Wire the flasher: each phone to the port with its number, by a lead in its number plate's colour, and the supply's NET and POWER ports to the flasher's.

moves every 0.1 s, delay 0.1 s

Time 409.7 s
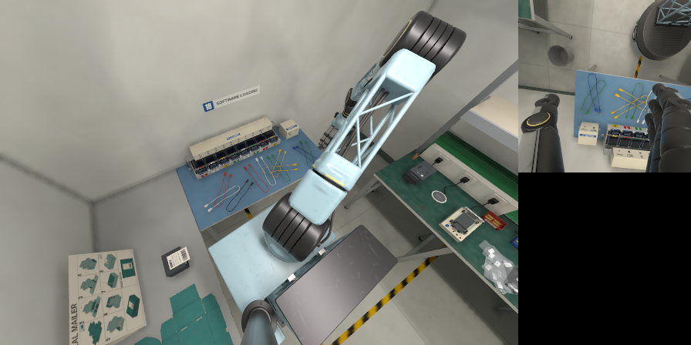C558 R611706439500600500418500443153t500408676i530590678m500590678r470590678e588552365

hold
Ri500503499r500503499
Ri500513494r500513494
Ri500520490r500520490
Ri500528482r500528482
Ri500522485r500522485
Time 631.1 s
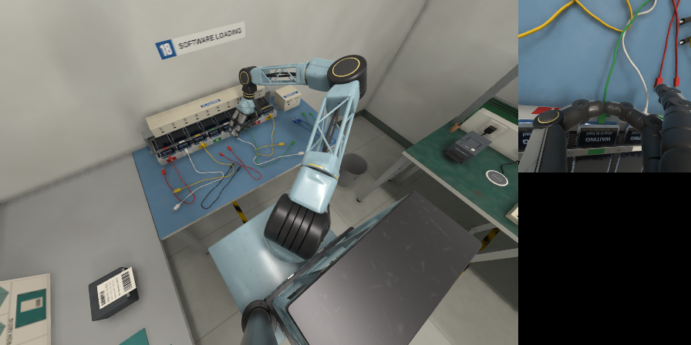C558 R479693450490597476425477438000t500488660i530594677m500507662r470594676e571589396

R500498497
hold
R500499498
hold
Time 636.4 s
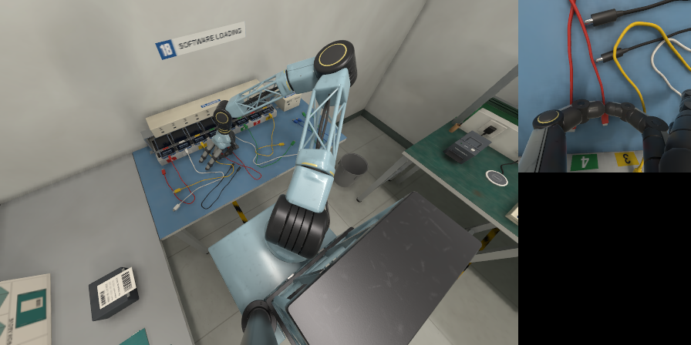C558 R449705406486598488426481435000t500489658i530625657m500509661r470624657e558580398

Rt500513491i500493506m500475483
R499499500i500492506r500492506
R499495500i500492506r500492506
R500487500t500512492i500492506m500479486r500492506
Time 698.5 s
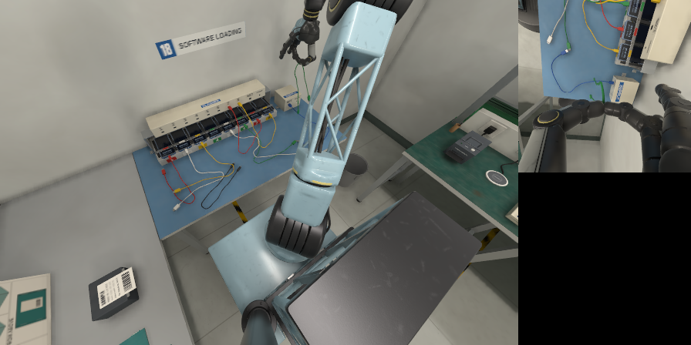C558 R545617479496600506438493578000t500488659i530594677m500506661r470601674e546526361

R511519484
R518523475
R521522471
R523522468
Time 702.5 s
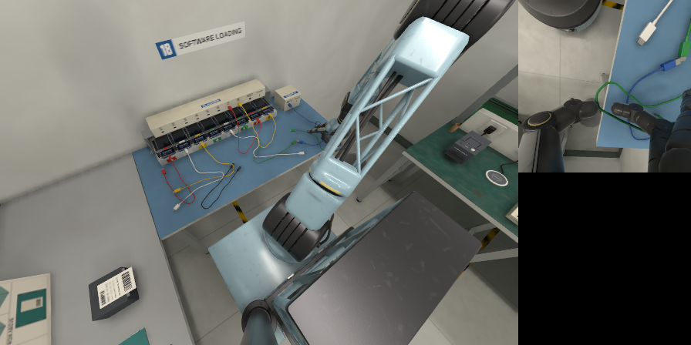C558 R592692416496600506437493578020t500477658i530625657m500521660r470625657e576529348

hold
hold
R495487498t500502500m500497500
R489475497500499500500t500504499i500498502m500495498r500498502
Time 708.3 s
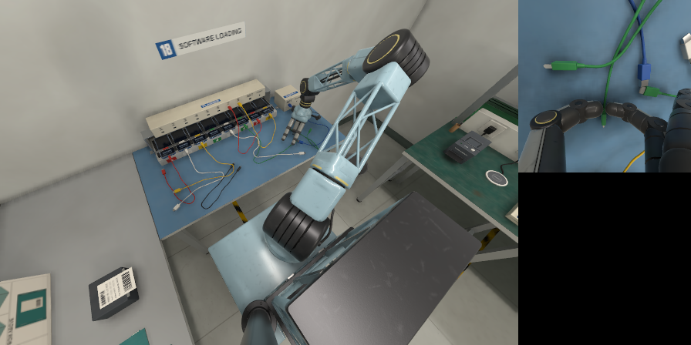C558 R554705452490598484447481417002t500486658i530622660m500510660r470625656e587565376

Rt500504500m500495500
Rt500502499m500495497r500499501
Rt500503498i500501499m500493496r500496503
Ri500499500r500495504
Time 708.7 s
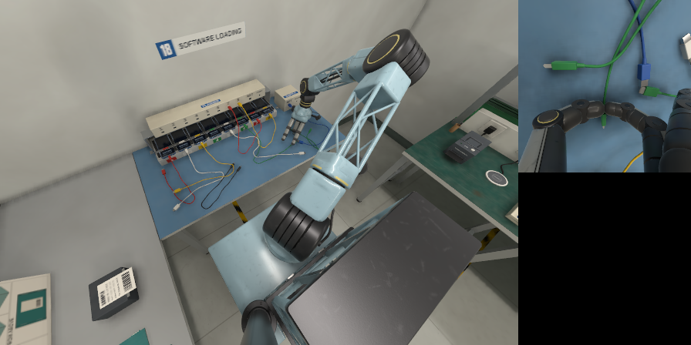C558 R554705452490598484447481417000t500488658i530622660m500508661r470625657e587565376

Rr500495504
R500498500r500496504
R500495500i500503498r500496503
R500487500
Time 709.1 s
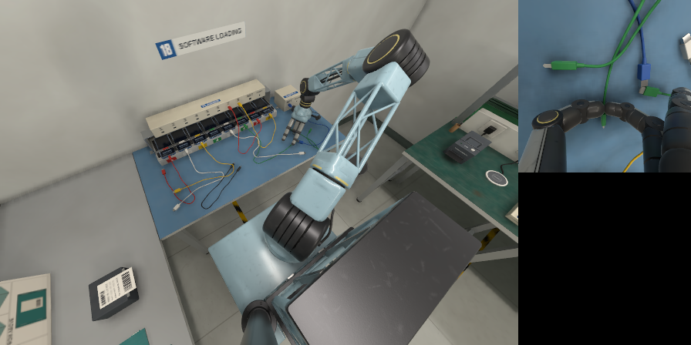C558 R554705451490598484447481417000t500488658i530616664m500508661r470620661e587565376

R500480500i500504497r500499501
R500475500i500501499r500497502
R500477499r500496503
R500485499r500498502
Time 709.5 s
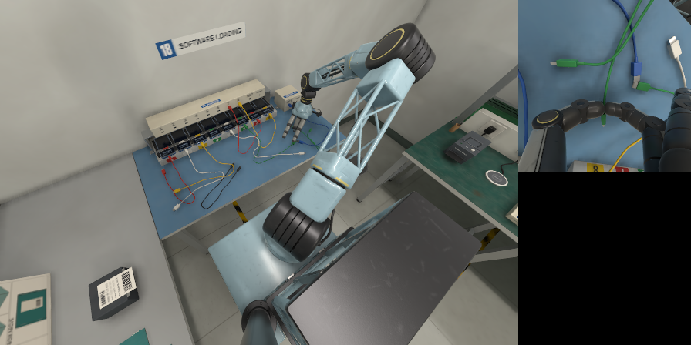C558 R554698452490598484447481417000t500488658i530618663m500508661r470617663e586560373

R500494500i500498501r500497502
Ri500497502r500498501
Ri500496503r500499500
Ri500496503r500499500
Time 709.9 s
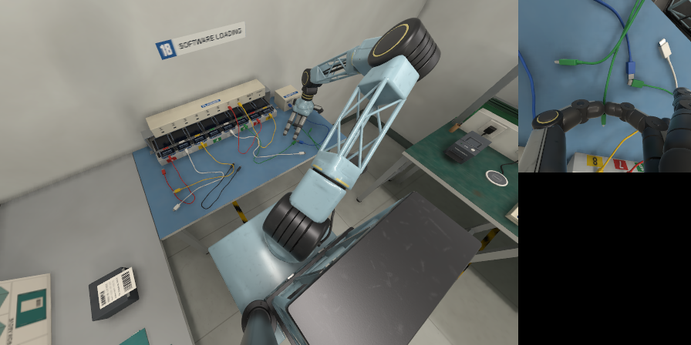C558 R554694451490598484447481417000t500488658i530616664m500508661r470612667e586558372

R499498501496501501500
R497493503488504503500
R494491506480507505500
R492493507476509507500r500501500
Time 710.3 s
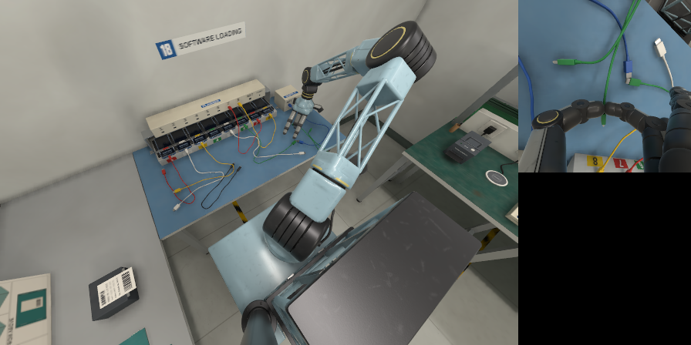C558 R553693452488597477446474420000t500488658i530612667m500508661r470611667e586561374

R492499507474511508500i500501499r500502499
R494506505474512508500i500502499r500502499
R495512504475512508500i500503498r500502499
R497516503476512509500r500502498
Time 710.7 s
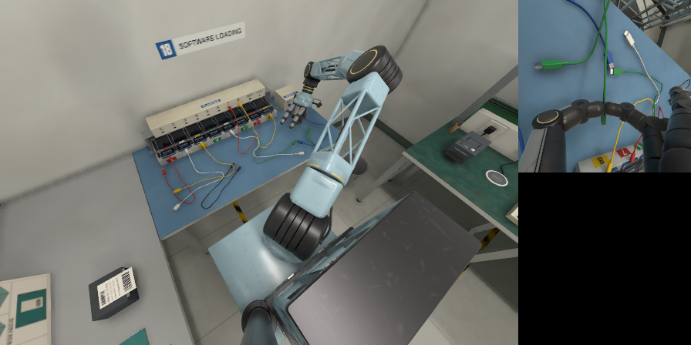C558 R550691454472581449440444443000t500488658i530613666m500508661r470613666e583581387

R498517502481511508500i500503498r500502499
R500516500489507505500i500502498
R499511499r500501499
R499505499499500500500i500502498r500502498
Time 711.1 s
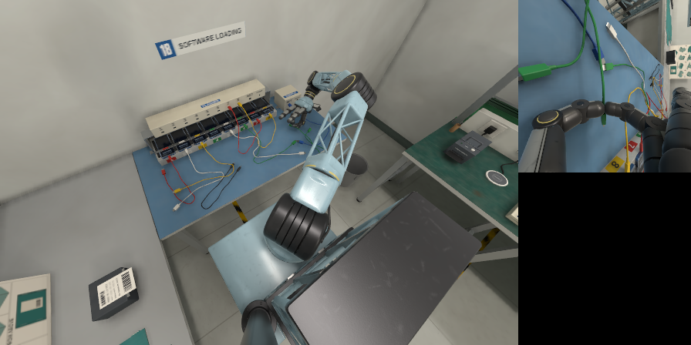C558 R549697454456563435440426469000t500488658i530617664m500508661r470616664e581603394

Ri500500499
Ri500498501r500499500
Ri500496503r500496503
hold
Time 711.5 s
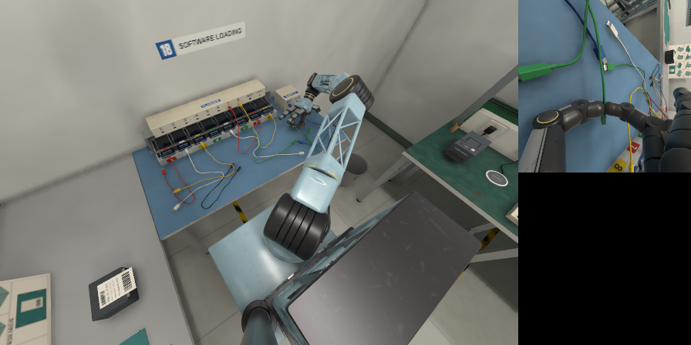C558 R549699454456562435440426470000t500488658i530616664m500508661r470617663e580605395

R500500500i500497502r500497502
Rt500501498i500501500m500497497r500501500
Rt500495500i500507495m500505499r500506495
Rt500491500i500511492m500511499r500510492
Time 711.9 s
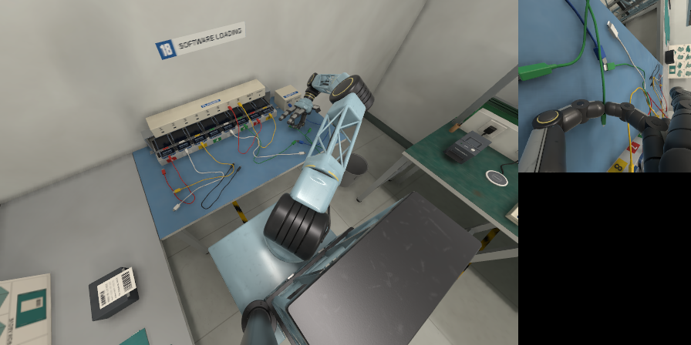C558 R549699454456562435440426469000t500487658i530613666m500508661r470613666e580605395

Rt500490500i500509492m500512500r500506495
Rt500493500r500508493
Rt500494501r500505496
Rt500494501i500501499r500504496
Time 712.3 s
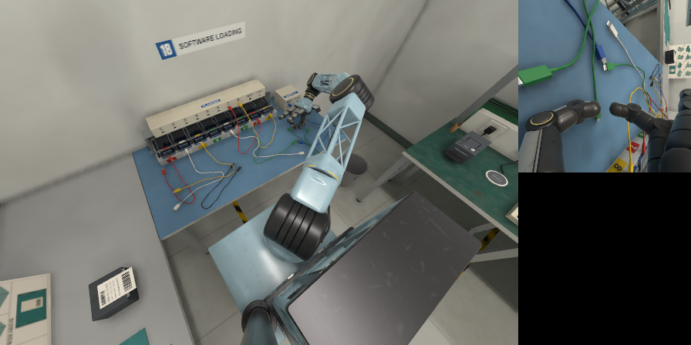C558 R549698455456562435440426469015t500481657i530623658m500519660r470621661e580604395

Rt500494502
Rt500493502
Rt500497503m500499500
R500497500503499499500t500499502
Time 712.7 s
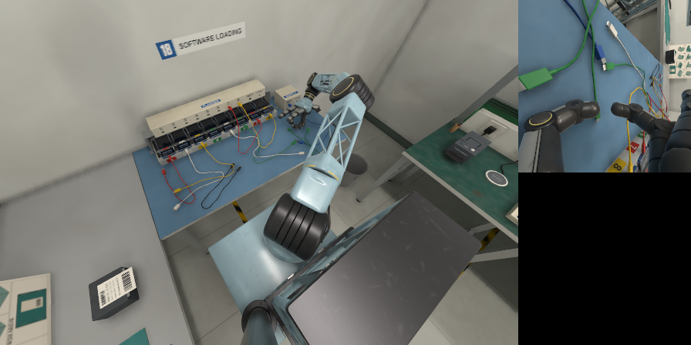C558 R549698455457562435440426469017t500480656i530625657m500520660r470624657e580604395

R500490500508498496500t500503500i500497503m500494497r500497503e508475491
R498486501514497493500t500507498i500494505m500489495r500493506e508456484
R496487501519496490500t500509496i500493506m500487494r500493506
R495490502522496489500t500498501i500502498m500503502r500503498
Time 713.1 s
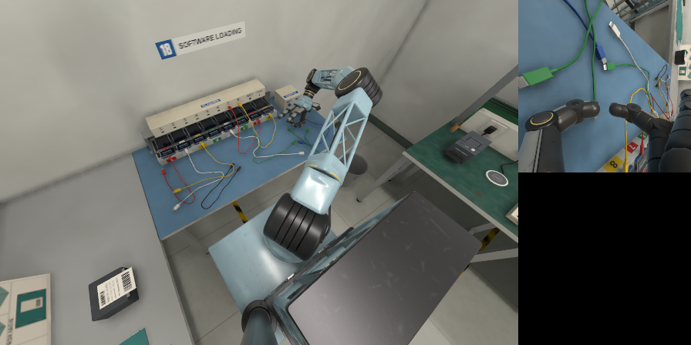C558 R549695455462571441437433460010t500482657i530622659m500515658r470622659e582594392

R494492502523496488500i500505496
R495492502523497488500m500509505
R494493502523498488500m500504502
R494494502523498488500
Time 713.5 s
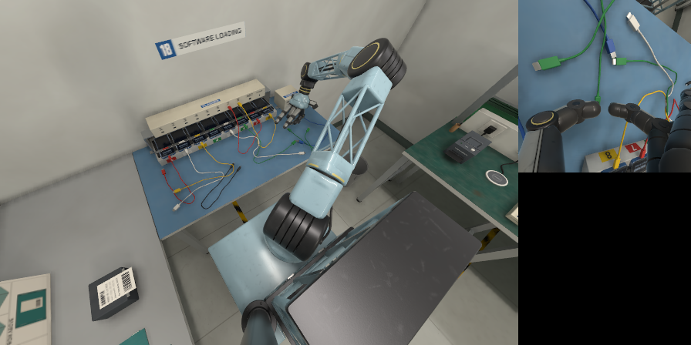C558 R547693456479591465431461439013t500481657i530624657m500517659r470624658e581570382

R492495503523499489500
R493496503516499492500
hold
R501500501
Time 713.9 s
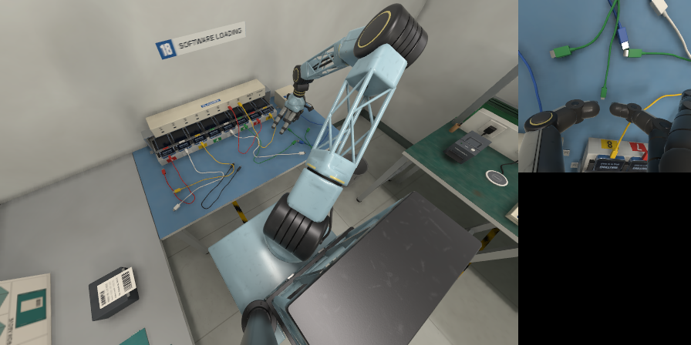C558 R544691458494600493428491431015t500480658i530625657m500518660r470625657e575551375

hold
hold
hold
R503509494498504503500
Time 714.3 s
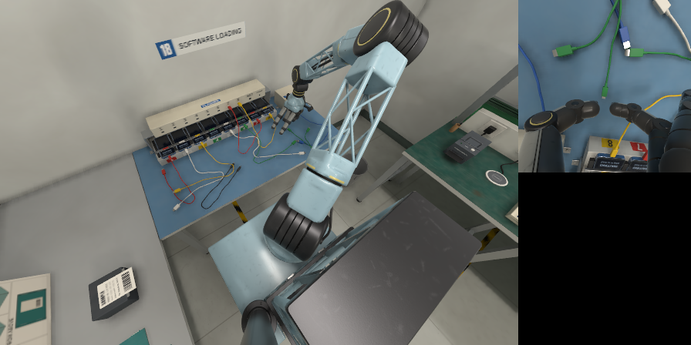C558 R544691458494600494428492431015t500480658i530625657m500518660r470625657e574551374

R505517488496508506500
R507523486495509506500
R505522489496507505500
R502519493497504503500
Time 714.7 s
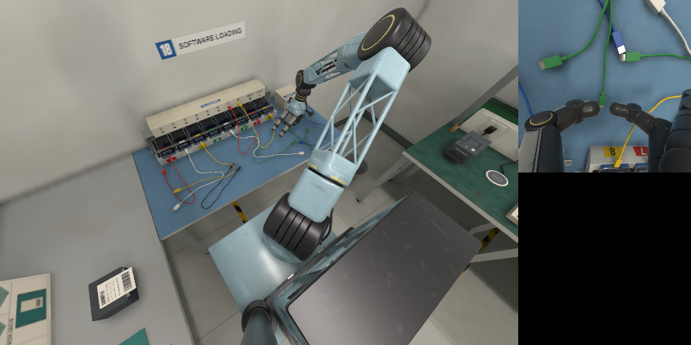C558 R546697454488599490423484438015t500480658i530625657m500518660r470625657e578555374

R502516496
R500513499
R500511500e505508503
R500506500
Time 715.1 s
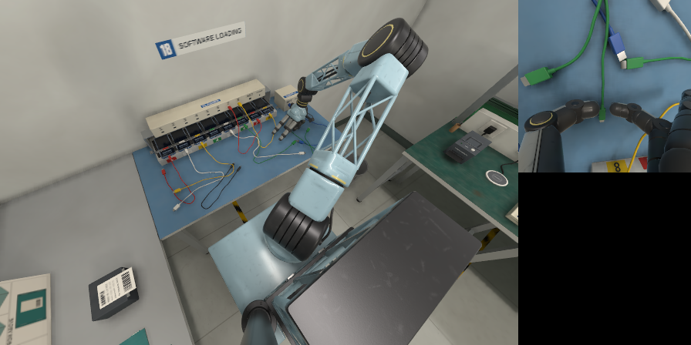C558 R547704452485598488422481441015t500480658i530625657m500518660r470625657e581560376

hold
Rt500499501
Rt500502501m500498500
Rt500505501m500495500
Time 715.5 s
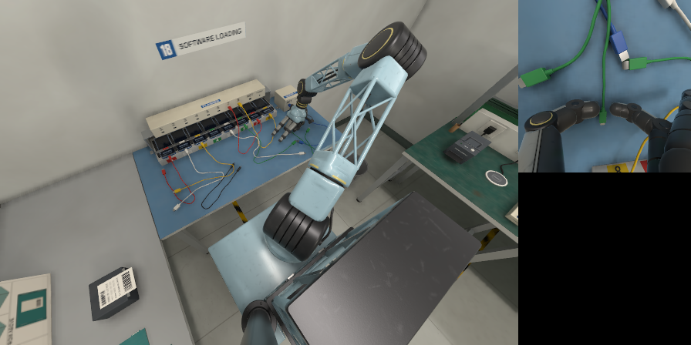C558 R547706452485598488422481441015t500480657i530625657m500518660r470625657e582561376

hold
Rm500495500
Rt500503500m500495500
Rt500503500m500495500
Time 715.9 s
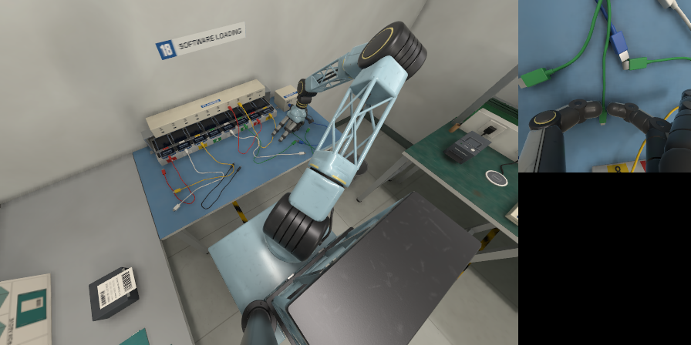C558 R547706452485598488422481441006t500485658i530625657m500513660r470625657e582561376

Rt500504500m500495500
Rt500504500m500496500
Rt500501500m500499500
Rt500504497i500497502m500491495r500497502
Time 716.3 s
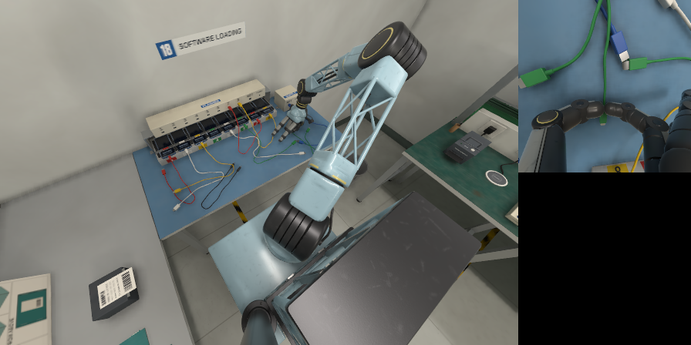C558 R547706452485598488422481441000t500488658i530625657m500509661r470625657e582561376

Rt500510494i500494505m500483489r500493506
Rt500514491i500493506m500477484r500493506
Rt500511493i500492506m500482488r500492506
R500498500t500507496i500492506m500487492r500492506
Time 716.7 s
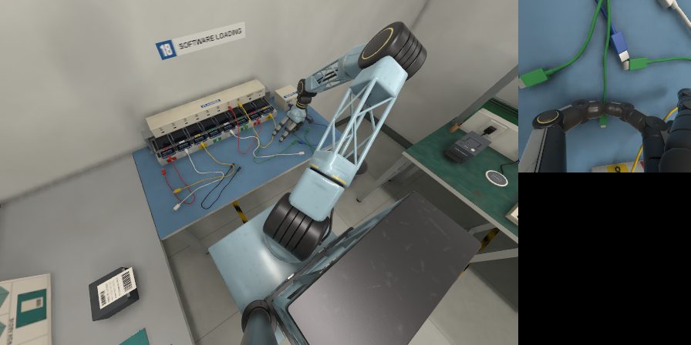C558 R547706452485598488422481441000t500488658i530620661m500508660r470619661e582561376

R500495500t500506496i500492506m500489493r500492506
R500487500i500492505r500492505
R500479500i500492505r500492505
R500475500i500492505r500492505
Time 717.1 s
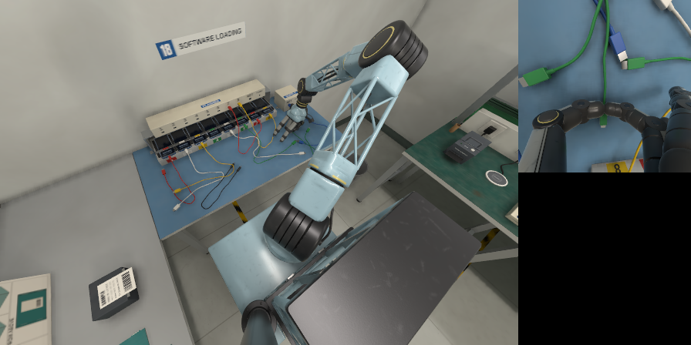C558 R547704452485598488422481441000t500488658i530611668m500508660r470610668e582560375

R499477500i500492505r500492505
R500486500i500492505r500492504
R500494500
hold
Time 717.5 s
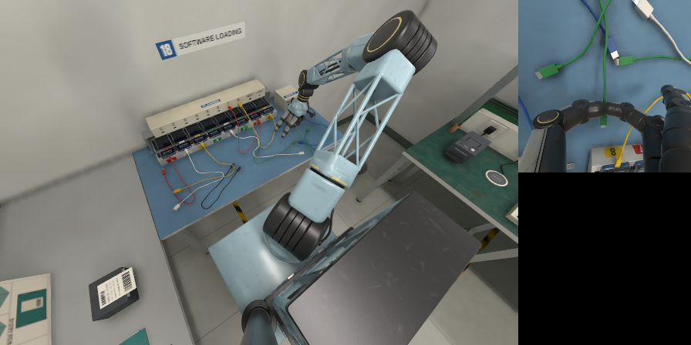C558 R547695452485598489422481441000t500488658i530601674m500508660r470600674e581555372

R500500500i500499500r500496501
hold
R499494496
R496482489i500498500
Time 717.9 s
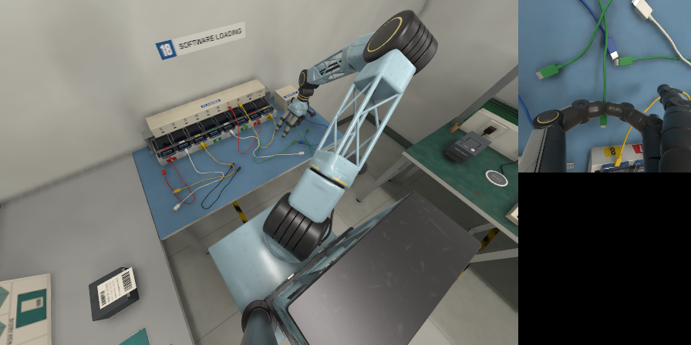C558 R547694452485598488422481441000t500488658i530598675m500508660r470594676e581555372

R493468481
R490457474i500497501
R487453470t500508496m500486492r500501500
R484453468t500509494m500484490
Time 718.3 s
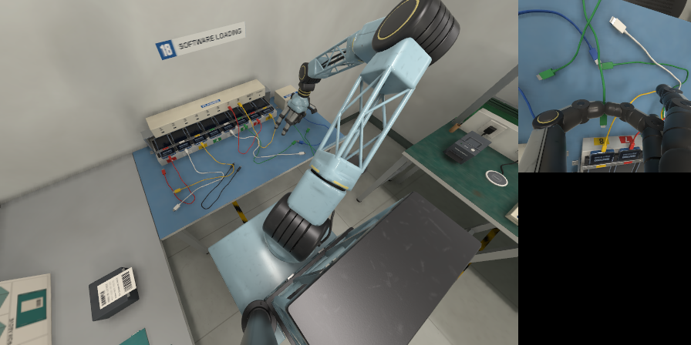C558 R544681444485598489422481441000t500488658i530595676m500508660r470594676e579544364

R478457467t500511493m500482488
R472463465t500512492m500480486
R465471464t500514491m500478484
R459478463m500477484e481476475
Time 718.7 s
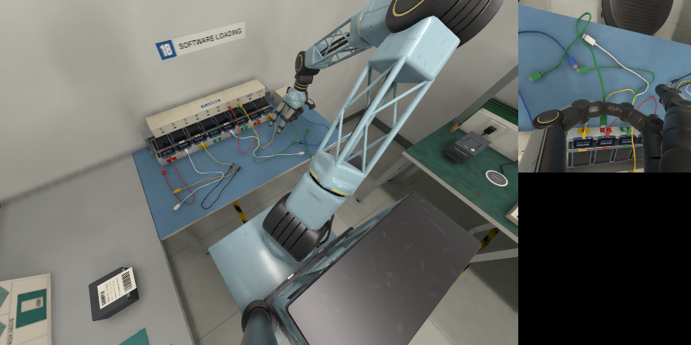C558 R534664430485598489421482441000t500488658i530594676m500507660r470595676e573528350

R455483464e480479478
R454486464
R452490466t500515490
R451495467
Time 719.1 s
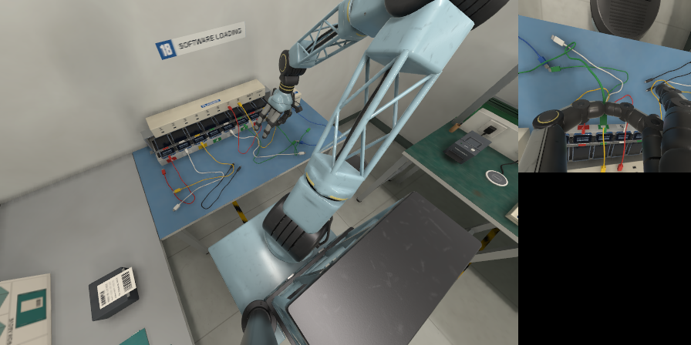C558 R515657415485598489421482441000t500488658i530594676m500507661r470595676e563518339

R450501471m500476483
R449508474
R448516479
R448523484
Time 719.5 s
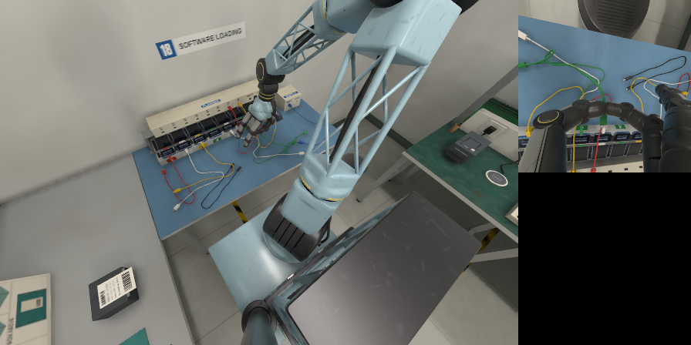C558 R495658403485598489421482441000t500489658i530594676m500507661r470595676e552513337

R450526487
R451528488
R455530491500500501500e481517535
R458533496499500501500e482523540
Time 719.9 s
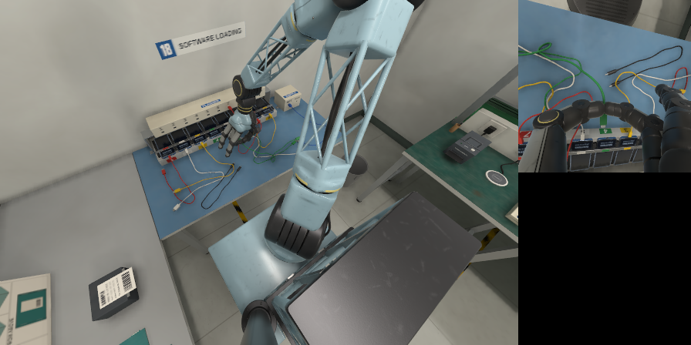C558 R474670397485598488422481441000t500489658i530594676m500507661r470595676e543517349

R462534507497501500500e478528544
R465533522496503498500e475534548
R466530535495503497500
R468527541495503498500
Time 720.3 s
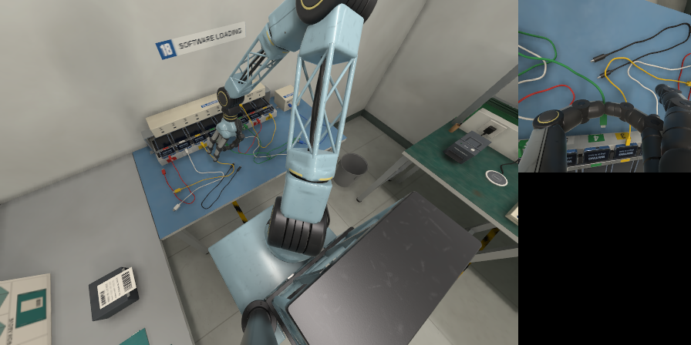C558 R458684402487598483420480444000t500489658i530594676m500507661r470595676e534529367

R470523540496502498500
R475515535
R482508527501501500500
R492503514
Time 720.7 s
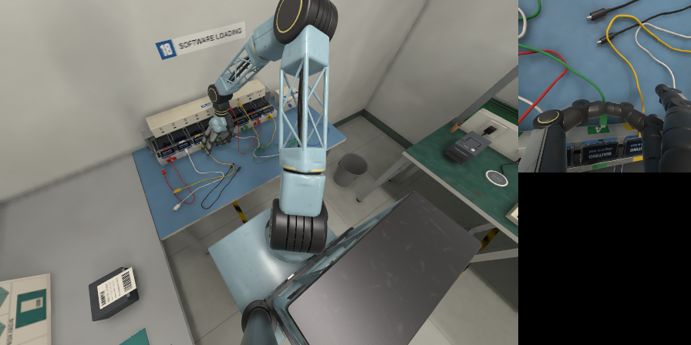C558 R447692418489597478418479447000t500489658i530594676m500507661r470595676e525545384

hold
Rt500514491m500477484r500499500
Rt500511493i500498501m500482488r500498501
R500499500t500508495i500497501m500487492r500496502
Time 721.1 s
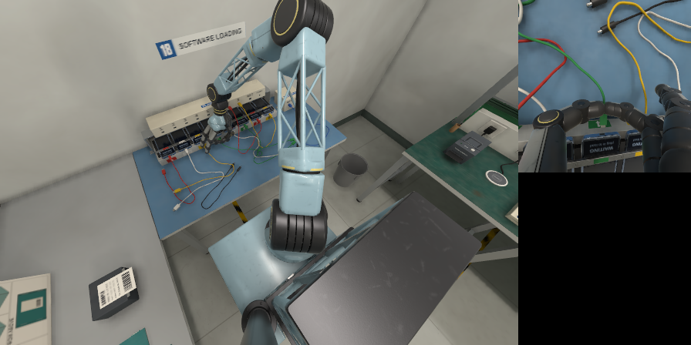C558 R445693420489597479418479447000t500489658i530594676m500507661r470594676e523547385

Rt500507496i500498501m500488493r500498501
R499498499i500501500r500501500
hold
hold
hold
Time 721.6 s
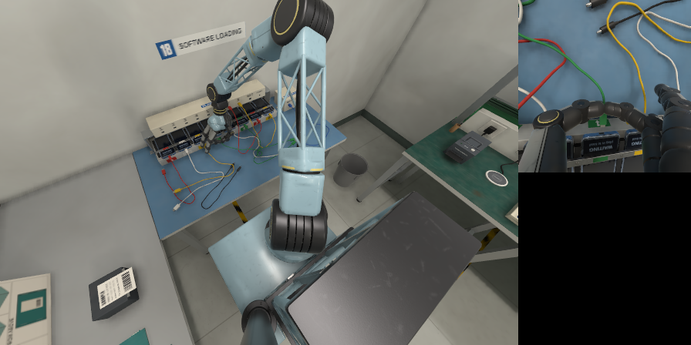C558 R445692420488597479418479447000t500488659i530594677m500507661r470594677e523546385

R498501506500499500500
R496502511500498500500
R495503511
R496503506
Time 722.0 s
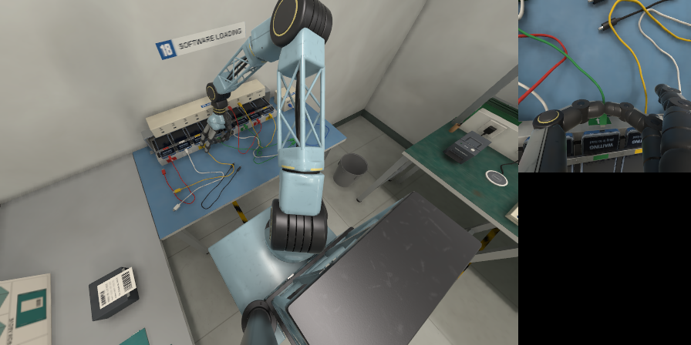C558 R444693422489597479419479446000t500488659i530594677m500507661r470594677e523548386

R497502503
R498502503
R498501504500498501500t500509494i500501499m500485490
R498500504499497501500t500511493m500483489
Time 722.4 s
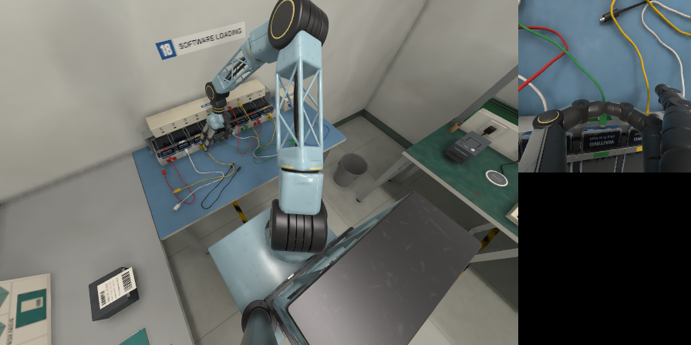C558 R443694424489597479419479446000t500488659i530594677m500507661r470595677e522550388

R497499504499497502500t500512492m500481487
R496499505499497502500t500513491m500479485
R496499506500497501500t500515490m500477483
R495499506500498500500m500476483
